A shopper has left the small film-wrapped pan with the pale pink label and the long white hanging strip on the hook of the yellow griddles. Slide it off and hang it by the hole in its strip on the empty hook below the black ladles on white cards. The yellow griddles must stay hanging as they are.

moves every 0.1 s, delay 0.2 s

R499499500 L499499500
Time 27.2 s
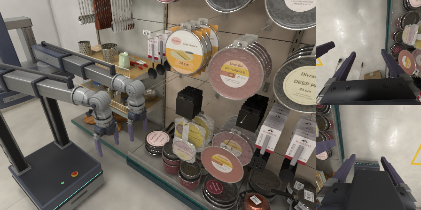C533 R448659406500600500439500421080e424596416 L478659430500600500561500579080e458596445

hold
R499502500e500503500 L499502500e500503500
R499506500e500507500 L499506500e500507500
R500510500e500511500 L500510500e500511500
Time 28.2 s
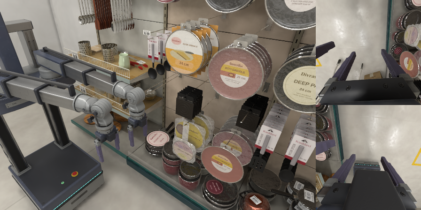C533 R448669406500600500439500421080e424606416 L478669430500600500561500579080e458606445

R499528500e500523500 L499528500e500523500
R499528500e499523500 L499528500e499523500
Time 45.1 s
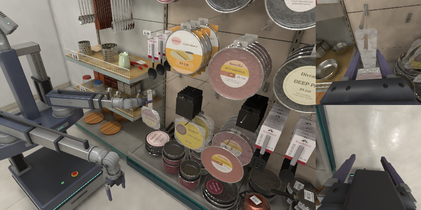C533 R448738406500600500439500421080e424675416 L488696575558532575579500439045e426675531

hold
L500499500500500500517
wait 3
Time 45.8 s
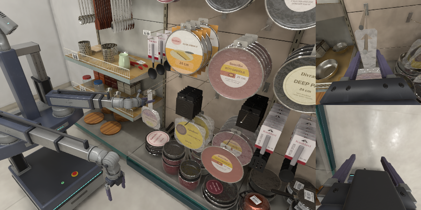C533 R448738406500600500439500421080e424675416 L488696575558532575579500439058e427675531

L499499499500500500518
L496499496
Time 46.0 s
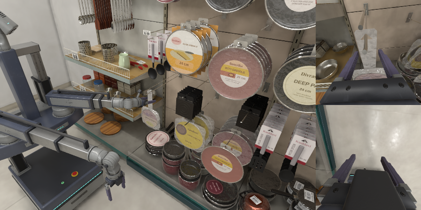C533 R448738406500600500439500421080e424675416 L488696575558532575579500439066e427675531

L492499491
L486499483
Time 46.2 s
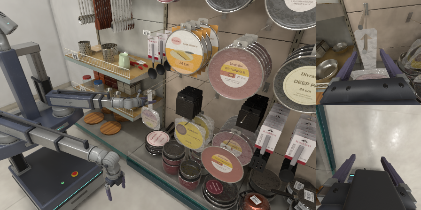C533 R448738406500600500439500421080e424675416 L487696574558532575579500439080e426675531

L480499475
L473499467
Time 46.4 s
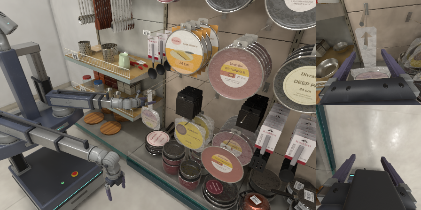C533 R448738406500600500439500421080e424675416 L485696571558533575579500439080e424675528

L470499461
L472499464
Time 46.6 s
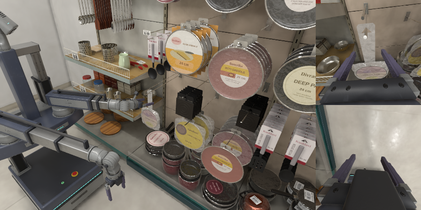C533 R448738406500600500439500421080e424675416 L479696564558532575579500439080e419675523

L476499470
L483499479
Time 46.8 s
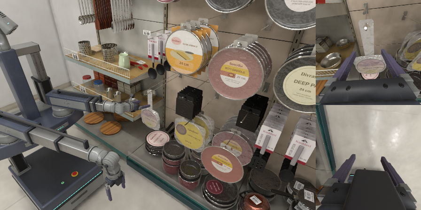C533 R448738406500600500439500421080e424675416 L473696556558532575579500439080e413675517

L490499487
L495500494
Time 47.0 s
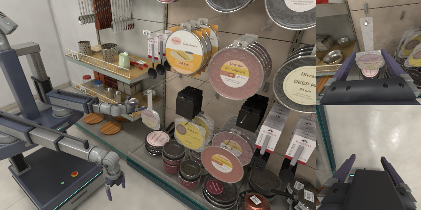C533 R448738406500600500439500421080e424675416 L470696551558532575579500439080e410675514

hold
hold
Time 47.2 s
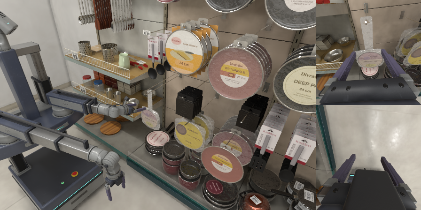C533 R448738406500600500439500421080e424675416 L468696550558532575579500439080e409675512

hold
hold
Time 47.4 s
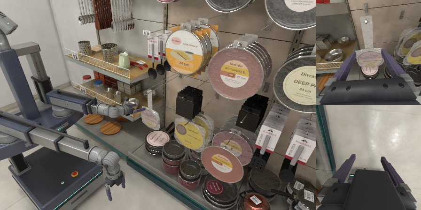C533 R448738406500600500439500421080e424675416 L468696550558532575579500439080e409675512

L500499500
hold
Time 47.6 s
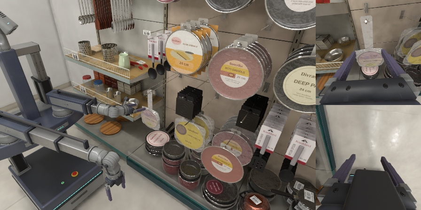C533 R448738406500600500439500421080e424675416 L468696550558533575579500439080e409675512

L500499500
hold
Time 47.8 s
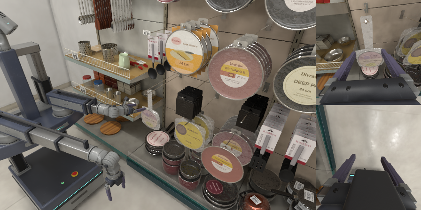C533 R448738406500600500439500421080e424675416 L468696550558533575579500439080e409675512

hold
hold
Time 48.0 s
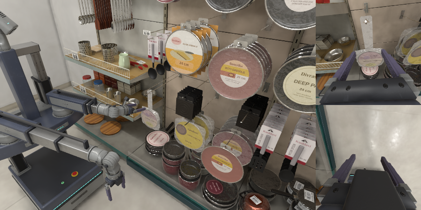C533 R448738406500600500439500421080e424675416 L469696550558533575579500439080e409675512

hold
hold
hold
hold
hold
hold
hold
hold
L500499500
done
